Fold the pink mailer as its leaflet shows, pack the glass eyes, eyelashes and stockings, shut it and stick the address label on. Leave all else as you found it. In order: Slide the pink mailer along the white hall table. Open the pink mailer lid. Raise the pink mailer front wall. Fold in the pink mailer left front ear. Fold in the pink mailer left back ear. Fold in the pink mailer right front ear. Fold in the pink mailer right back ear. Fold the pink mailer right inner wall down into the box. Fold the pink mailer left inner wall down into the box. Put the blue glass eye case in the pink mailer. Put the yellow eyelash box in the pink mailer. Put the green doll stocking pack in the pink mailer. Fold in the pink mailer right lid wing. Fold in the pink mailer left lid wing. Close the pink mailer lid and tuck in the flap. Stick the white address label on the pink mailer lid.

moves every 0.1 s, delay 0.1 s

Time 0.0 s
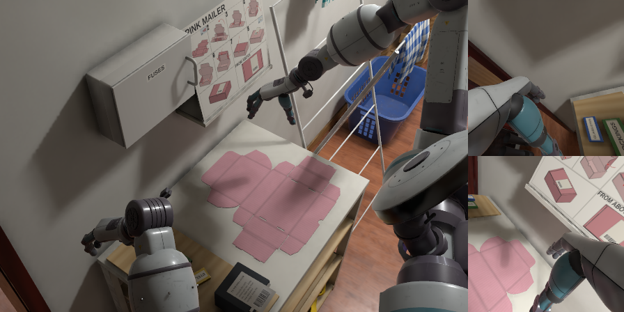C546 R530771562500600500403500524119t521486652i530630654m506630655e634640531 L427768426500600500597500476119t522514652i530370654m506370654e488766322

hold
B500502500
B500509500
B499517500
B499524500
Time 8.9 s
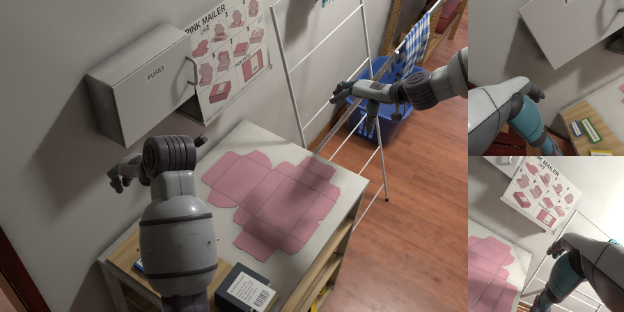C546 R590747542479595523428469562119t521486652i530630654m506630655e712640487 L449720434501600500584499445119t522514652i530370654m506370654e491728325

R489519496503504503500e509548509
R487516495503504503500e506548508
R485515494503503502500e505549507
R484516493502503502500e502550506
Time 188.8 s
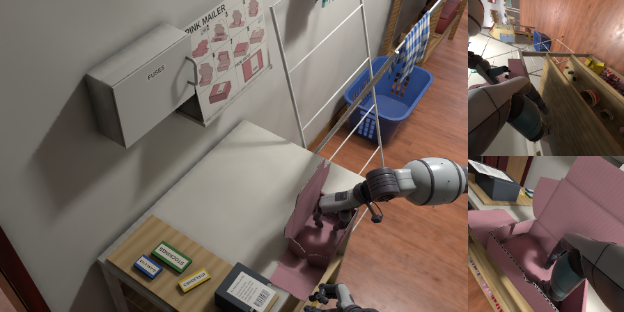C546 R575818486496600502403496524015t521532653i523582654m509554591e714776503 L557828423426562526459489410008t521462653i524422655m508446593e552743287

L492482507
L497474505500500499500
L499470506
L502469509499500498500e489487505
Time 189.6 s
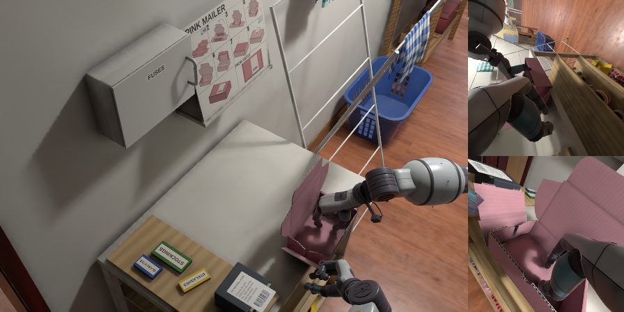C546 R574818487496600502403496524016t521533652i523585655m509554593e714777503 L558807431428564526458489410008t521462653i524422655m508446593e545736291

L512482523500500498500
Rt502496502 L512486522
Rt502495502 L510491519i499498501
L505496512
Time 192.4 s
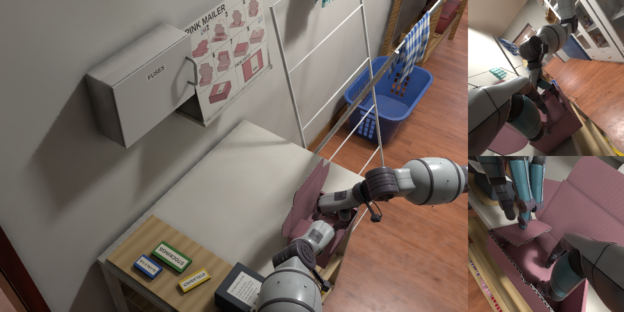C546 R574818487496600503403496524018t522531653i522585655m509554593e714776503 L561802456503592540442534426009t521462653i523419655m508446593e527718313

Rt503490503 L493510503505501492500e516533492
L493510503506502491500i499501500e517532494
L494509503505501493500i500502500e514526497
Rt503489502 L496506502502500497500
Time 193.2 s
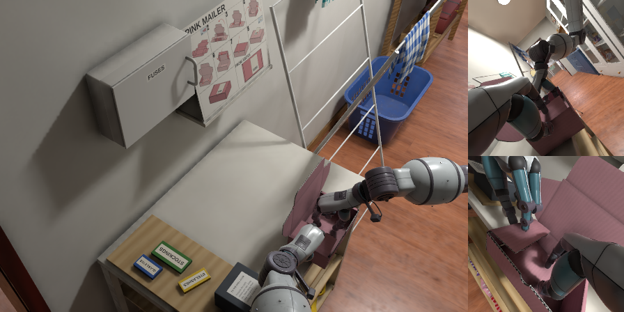C546 R574817487496600503403495524018t522531653i522585655m509554593e714776503 L559805458520585548447550432010t521463653i523420655m508446593e535735310

L501507502493499505500
L502508504489499508500e483476517
L502510504486498510500i500504499e481472523
L502509504487498509500t500499500e483475523
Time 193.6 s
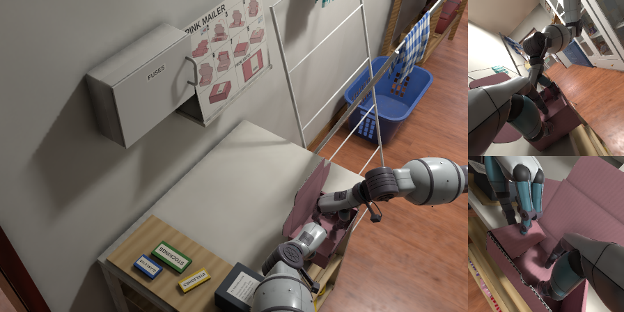C546 R574817487496600503403495524018t521531653i522585655m509554593e714776503 L559808458511592538444537426009t521463653i523421655m508446593e531729314

L501507503491499507500e488482519
L501506502494499505500t501495499i501504499m500500498e494491512
Lt501493498m500501496e498497506
hold
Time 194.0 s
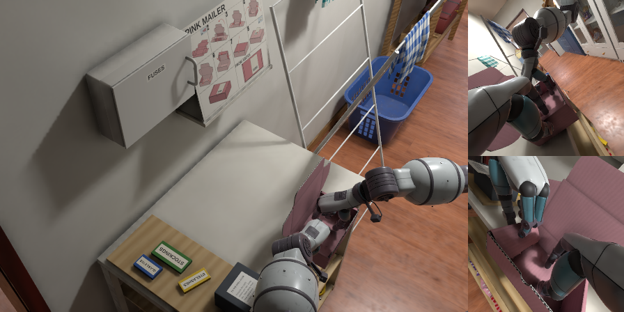C546 R574818487496600503403495524018t521531653i522585655m509554593e714776503 L560809458502596527443523421008t521463653i524423654m508446593e526721321

Lm500500496
Lt501495499m500500496
hold
Ri500501500 L500505501498500501500m500500498
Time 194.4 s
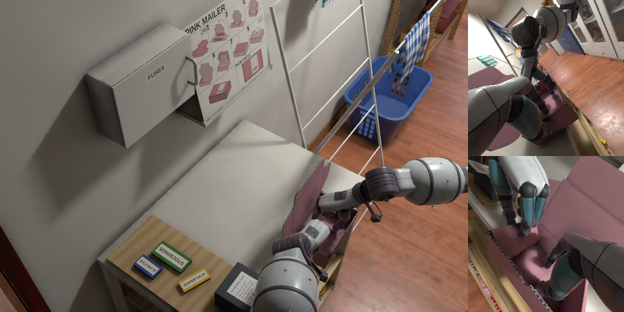C546 R574818487496600503403495524018t521531653i522585655m509554593e714776503 L559809458501596526443522421006t521462653i524424654m508446587e526720321

L500507502496500502500
L501510503492499504500
L502514504488499507500e492490527
L502514505489498507500e493493527
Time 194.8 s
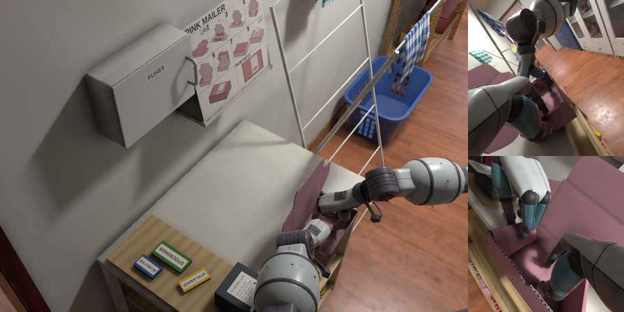C546 R574818487496600503403495524018t521531653i523586655m509554593e714776503 L559811458496598519443513419005t521461652i524424654m509446586e524718325

Ri500499500 L501510504491498506500t501495499i500504499m500499499e497498519
L501507502t501492498m500499498
Rt502489501 L500503502498500501500i500505499m500499497
Lt501490498i501505499m500500497
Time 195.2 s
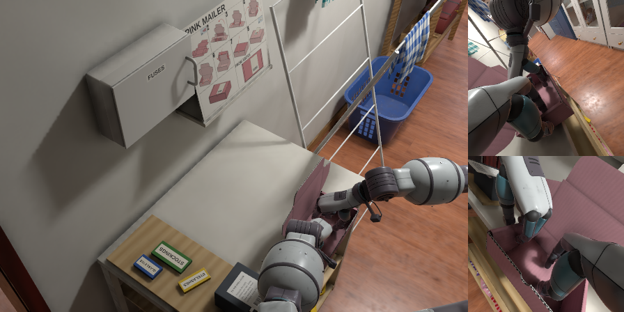C546 R574818487496600503403496524018t521531653i523585655m509554593e714776503 L560814459489599508444501417006t522462653i524425654m509445584e522716333

Lt501489498i501506499m500500497
Lt501490498m500500497
L500504501t501488497i501508498m500500499
L499505500t501486496i501509497m500500501
Rt503489502 Lm500500502
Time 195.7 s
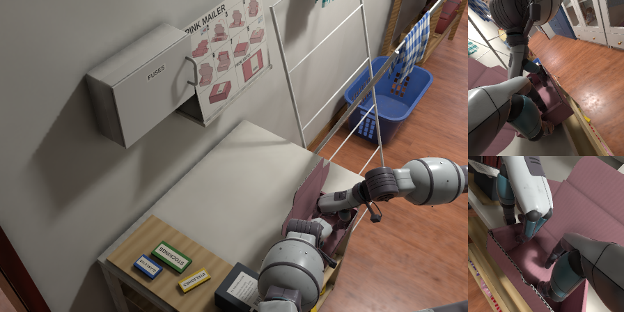C546 R574818487496600503403495524018t521531653i523585655m509554593e714776503 L559814459488599508444500417006t521462653i524425654m509445580e522716333

L499506500t502485496i502510497
Rt503490503 L498506499t502484495i502511496
Li502512496
L498506498t502483495i502514496
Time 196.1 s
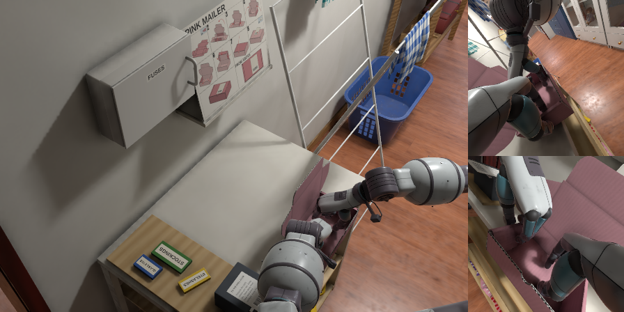C546 R574818487496600503403495524018t521531653i523585655m509554593e714776503 L559814459488599508444501417005t522461653i524425654m509445582e522716333

L498506498
L498507498t502483495i502516495m500500499
Rt502489501 Lt503482494i503518494
hold
L498508499t503481493i503520493m500500499
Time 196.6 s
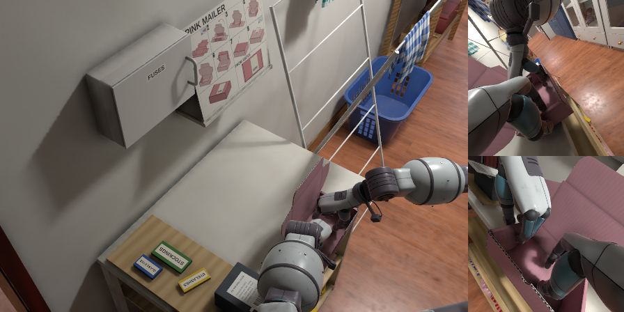C546 R574818487496600503403496524018t522531653i523585655m509554593e714776503 L559814458489599509444501417004t521459652i524424654m509445581e522716332

hold
Rt502489502 L498508498t503479493i504521493m500500498
hold
L498509498
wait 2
L498510498
L498512498t502483495i502517495m500499499
L498514498t502485495i502516495
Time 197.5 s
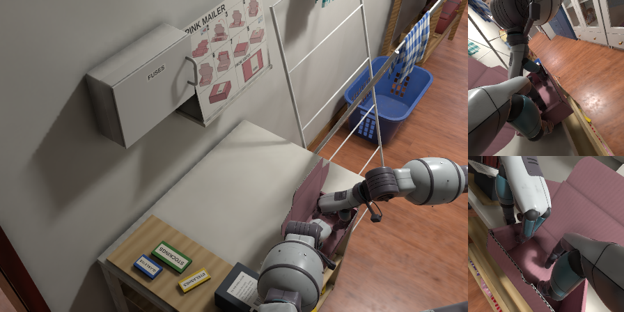C546 R574818487496600503403496524018t522531653i523585655m509554593e714776503 L559814459489599509445501417004t522459652i525424654m509445579e523716332

L498516498t501486496i501515496
L498518498t502487496i502514496
Rt502488502 L498520498t502487497i502513497
L497522498t502488497i502512497
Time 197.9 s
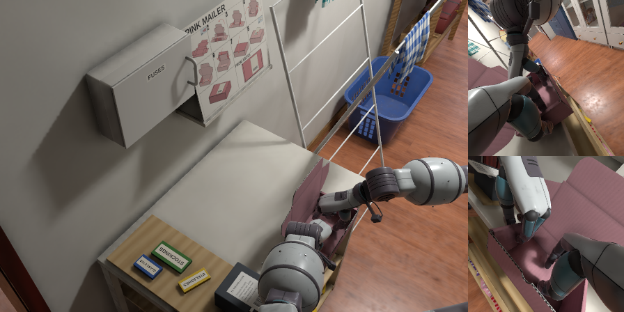C546 R574818487496600503403495524017t521532653i523585655m509554593e714776503 L559815459489599510444502417005t521460652i524424654m509444578e523717332

L497521498
Rt502487502 L497518497
Lt502487497i502513497
hold
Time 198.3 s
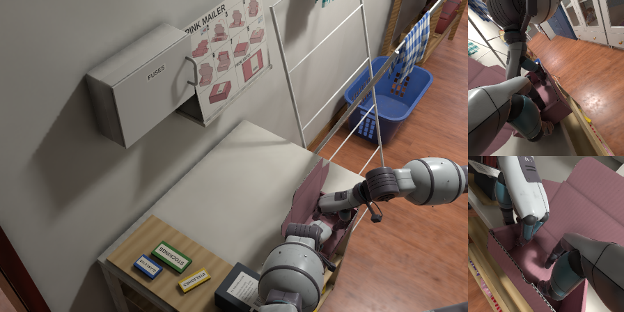C546 R574818487496600503403495524017t521532653i523585655m509554593e714776503 L559817459489599510444502417007t521461652i524423654m509444578e523718333

hold
L497513498t503480494i503519494m500500501
L497508499t503476492i504523492
L498504499
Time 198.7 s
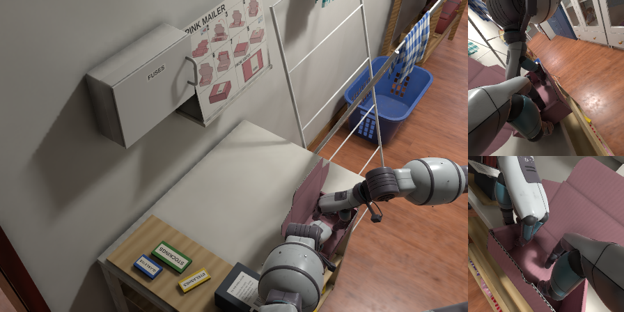C546 R574818487496600503403495524017t521532653i523585655m509554593e714776503 L559817459489599509444502417007t521461653i524423654m509444579e523718333

Rt503487502 L498500500i504523492
L499497501
Ri500501500 L499495501
L499495501
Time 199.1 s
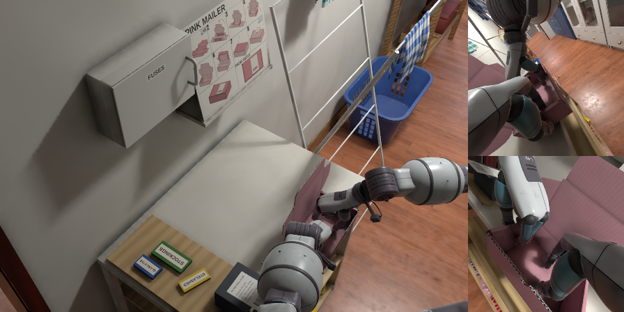C546 R574817487496600503403495524018t522530653i523584655m509554593e714777503 L559816459489599508444501417006t522461653i524425654m509444579e523718333

Rt502489501 L499495500t502475491m500500499
hold
Rt502490501i499503501
L501499501t501478492
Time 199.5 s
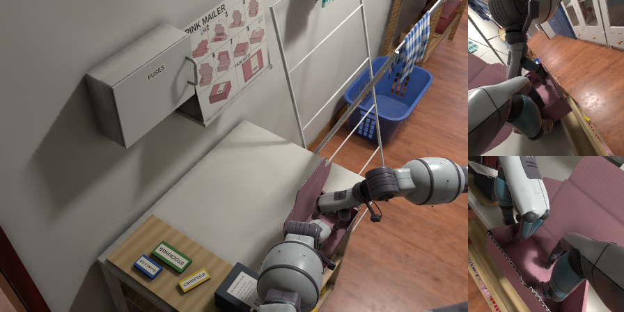C546 R574817487495600503403495524019t521529653i523583654m509554593e714776503 L559815458488599508445500417000t522456652i525432652m509444578e523717332

Rt502491502i499504501 L500499500
Rt502492502 Li502515494
Ri499505501 Li503516494
Rt502492501
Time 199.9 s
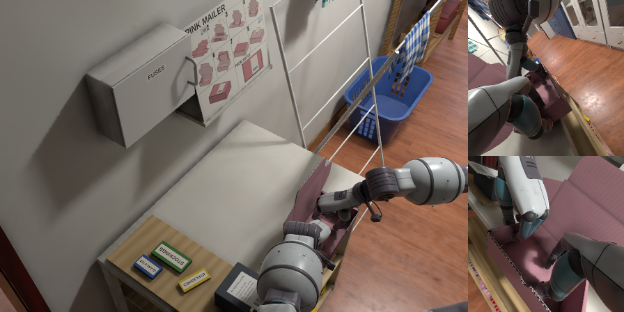C546 R574817487495600503403495524019t521529653i523584655m509554593e714776503 L558815458488599508444500417000t522455652i525431652m509444578e523717332

Rt502492501
Rt502493501i499505500 Lt501477492i502517493
hold
Ri499506500
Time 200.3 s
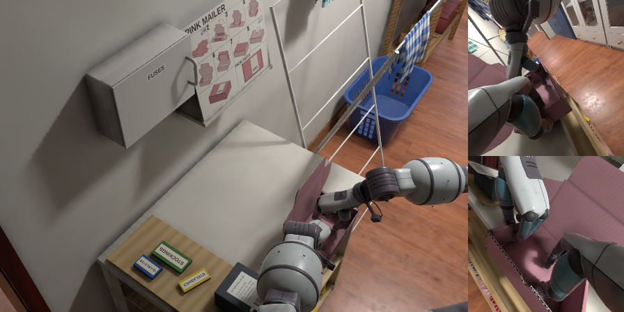C546 R574817487495600503403495524019t521530653i523584654m509554593e714776503 L558815458489599508444500417000t522455652i525432653m509444578e523717332

Ri499505501 L500500500
Ri499505501 L500502500e499497502
Rt502493501 L500503500
Ri499505501 L500503501
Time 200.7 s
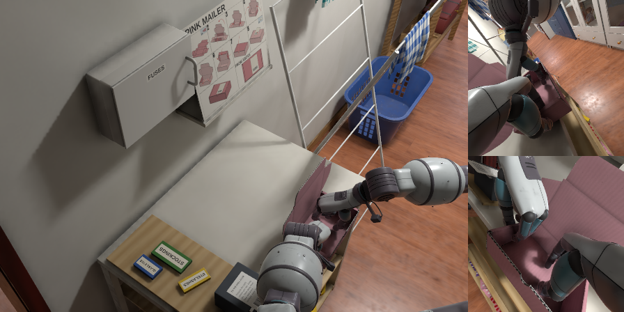C546 R574818487495600503403495524019t521530653i522585654m509554593e714776503 L558816458489599508444500417000t522455652i525431653m509444578e523717332

Rt502494501
L500504500
Ri499502501
Rt503494502
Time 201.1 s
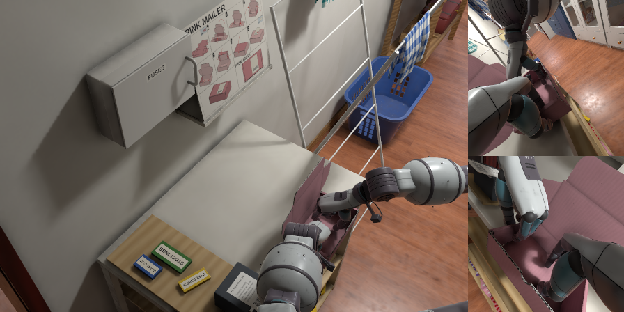C546 R574818487496600503403495524020t521531653i522588655m509554593e714776503 L558816458489599508444501417000t522455652i525431653m509444578e523717333

Ri500501500
Ri500501500
Ri500500499 Lt502479492i503516494
Ri500499500 L500505500t502482493i503514495
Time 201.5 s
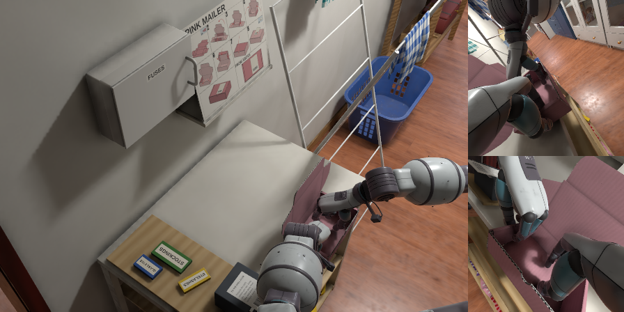C546 R574818487496600503403495524019t521531653i522588655m509554593e714776503 L558816458489599508444501417000t522455652i525431653m509444578e523717333

Rt503494502 L500506500t502484494i502512496
Ri500498500 L500509500t501485495i501511496
L500511500t501486496i501510497
Ri500498500 L500512499t501487496i501509497
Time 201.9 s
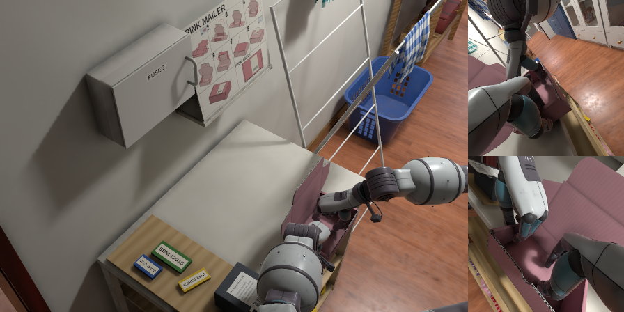C546 R574817487496600503403496524018t521532653i522587655m509554593e714776503 L558816458489599508444501417000t521455652i525431653m509444578e523717333

Ri500499500 L500513499
L500514500t502488497
L500515499
Lt502488496
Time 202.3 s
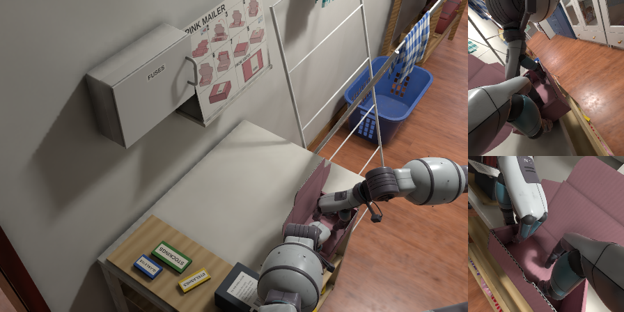C546 R574818487496600503403496524017t521532653i522586655m509554593e714776503 L559817458488599509444501417000t521456653i525432653m509443576e523717333

Rt504492501 L499514499
hold
hold
Rt504491502
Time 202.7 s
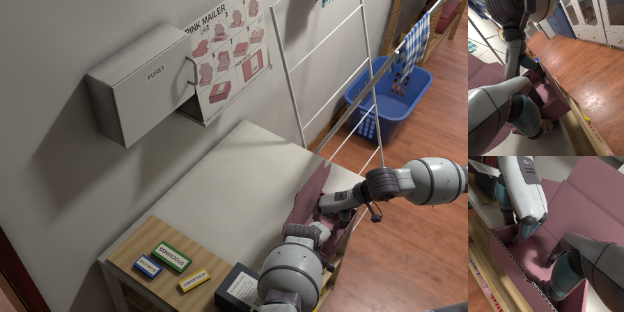C546 R575818487496600503403496524017t521532653i522586655m509554593e714776503 L559818458488599509444501417000t521457652i525432653m509443576e523718333

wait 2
L499515499
Rt504491502 L499516500499501499500
hold
L499516499
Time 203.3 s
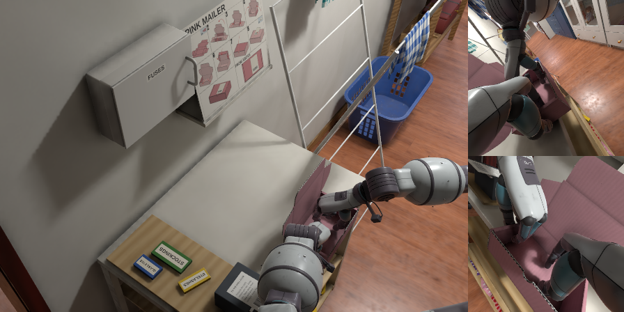C546 R574818487496600503403496524017t521532653i522586655m509554593e714776503 L559818458488599509444501417000t521457652i525433653m509443575e523718334

hold
hold
R501508500t505490502 L499512499t503480494i502513495m500501504
R502497500 L499508500t503476492i503517493
R502477499 L499504500
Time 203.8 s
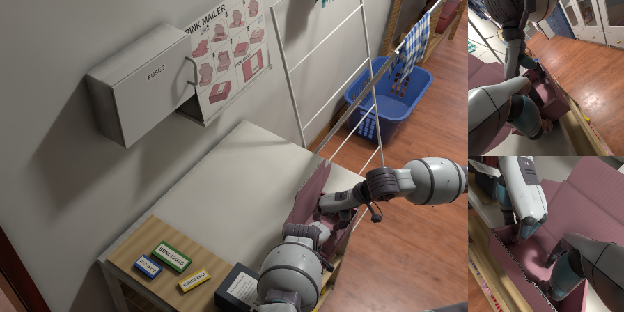C546 R575817487496600503403496524020t523530653i522586655m509554593e714776503 L559818458489599508444500417000t521457652i525433653m509443575e523718334

R501458500t499500500 L500502500
R499453501500499501500t496506499 L500501499i503518492m500500502
R498460502500496500500t496507499
R494468506500491501500
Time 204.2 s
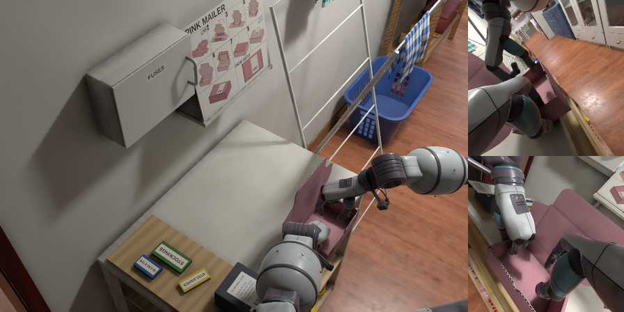C546 R575800487494600503403494523023t523527654i522586655m509554593e713774507 L558817459489599508444500417000t521456653i525432653m509444577e523718333

R489474512499487502500t499503499 L500503499
R487482519498488503500 L493503497500499500500
R488489524497492503500 L485503495500498500500
R495499527497501501500 L478503492500498500500
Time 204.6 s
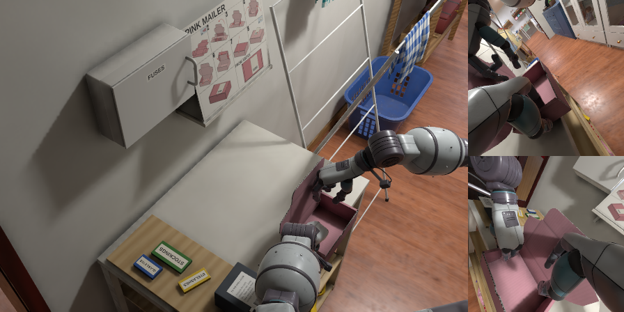C546 R570789493490600502401490507018t522531653i522586655m509554593e709767515 L556817458488599508444500417000t521456653i525432653m509444577e523717333

R501505529496510500500 L474502490500497500500e499493491
R506512531495518499500 L472503490500497499500
R508513533496521499500 L471502490500497499500
R507512527497517499500 L472502490500497500500
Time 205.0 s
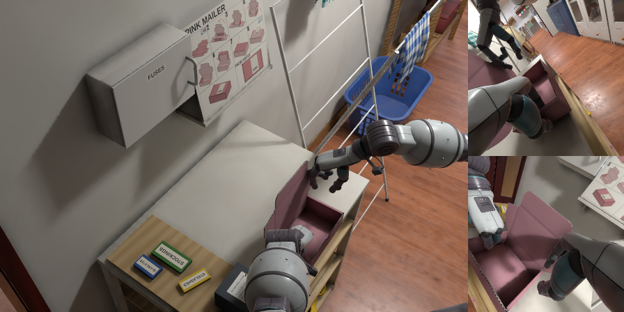C546 R570790506490599497404491525018t521531653i522586655m509554593e711765517 L544817454488599508448501415000t520456653i525433653m509444577e522714328

R505508517498512499500 L472502491499497500500
R502505508 L475502492499497500500
L481503493500498500500
L490503496
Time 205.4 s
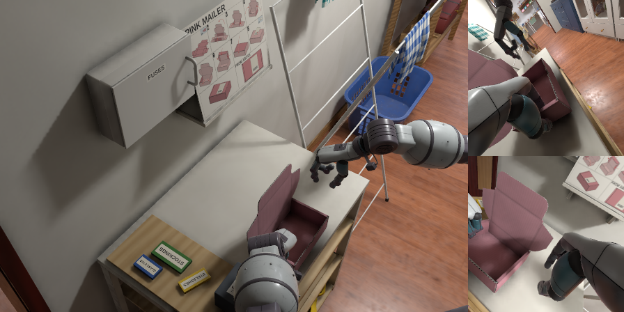C546 R572793512490599495408493539018t521531653i522586655m509554593e713767514 L533817450488599507452500412000t520456653i525433653m509444577e523713324

R501502499
hold
hold
hold
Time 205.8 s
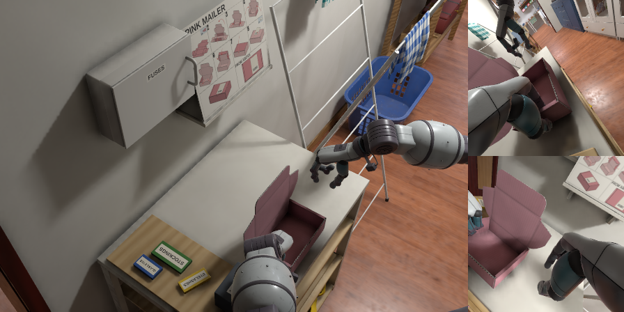C546 R572793512490599496408493539018t521531653i522586655m509554593e713767514 L531817450488599507452500412000t520456653i525433653m509443577e523713323

hold
L501502499
L502502498
hold
L501502499
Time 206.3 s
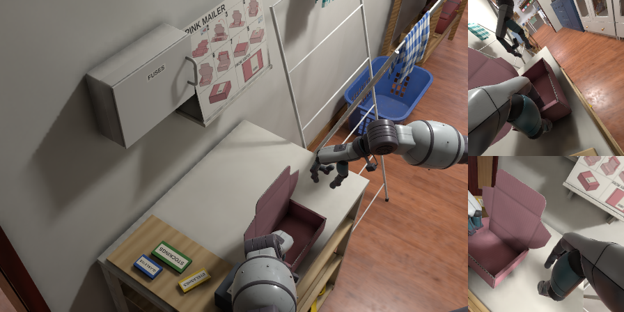C546 R572793512490599496408493539018t521531653i522586655m509554593e714767514 L531818450488599507452500412000t520456652i525433653m509443577e523713323

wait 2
Lt503484495i502513495
L501503499t501495499i501504499m500500501
Lt500501500i500499500
L501502499
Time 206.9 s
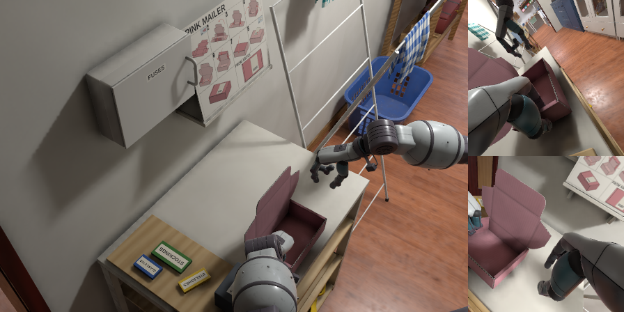C546 R572793512490599496408493539018t521531653i522586655m509554593e714767514 L531818450487599507452500412000t519457653i525432653m509443577e523714323

Li500499500
L500501500t501500500i500499500
L500494500t500503500i499496500e498494500
L500485500t501508500i498491501m500500504
L499472500t502511500i498486501m500501506
